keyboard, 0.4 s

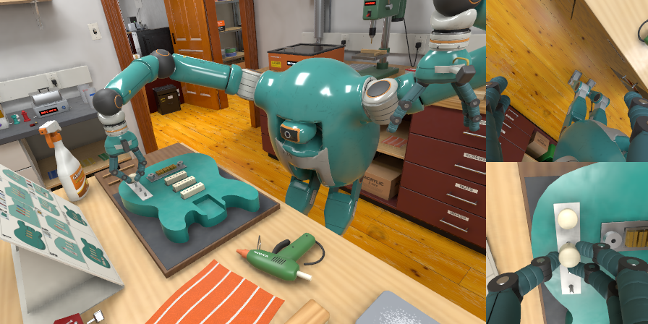R -383 434 768, -1 100 1, 78 0 63, 9, tips 0 -14 145, 12 17 146, -12 8 145. L 361 263 570, 0 100 0, -99 0 13, 126, tips 0 75 145, 12 -74 147, -12 -74 147. Base. Camera 1397, -5 48 88, 99 11 0

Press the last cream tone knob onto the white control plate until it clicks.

R> f8 x9
